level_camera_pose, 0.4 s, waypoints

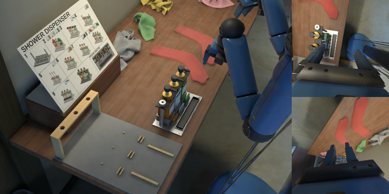R 425 789 1313, -17 90 39, -92 0 -40, 32. L 284 822 989, 1 95 32, 88 14 -46, 94. Base. Camera 1910, 1 71 71, 100 -1 0
R606697578483590539408500460032 L571706497501595532588514454094 B500500500

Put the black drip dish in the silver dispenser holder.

L567685501494584554589528465094
